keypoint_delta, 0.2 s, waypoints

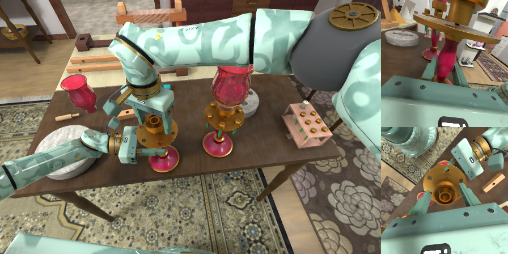R -95 389 300, 0 100 0, -91 0 42, 70. L -91 504 304, 99 11 4, 4 0 -100, 38. Base. Camera 600, 0 80 60, 100 0 0

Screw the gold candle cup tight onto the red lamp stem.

R499500500510501543493501456 L500500501499499509499500489 B500500500
